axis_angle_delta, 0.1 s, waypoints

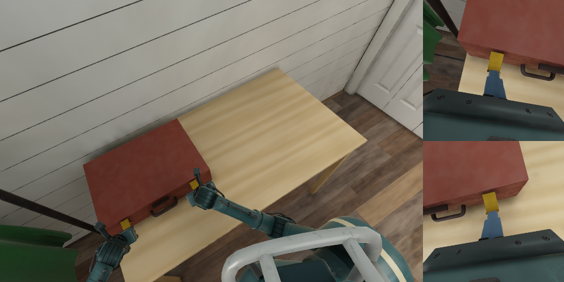R 488 11 135, 50 1 -86, 2 -100 0, 0. L 481 334 135, 51 1 -86, 2 -100 0, 0. Base. Camera 144 47 1006, 51 -19 -84, -48 -87 -9

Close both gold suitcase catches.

right position: 0.3 0.1 -1.8; rotation: -0.05 -1.00 -0.01 2.4; gripper: 0.2
left position: 0.2 -0.1 -1.8; rotation: -0.08 -1.00 -0.04 0.9; gripper: 0.1
base: 0.1 0.0 0.0
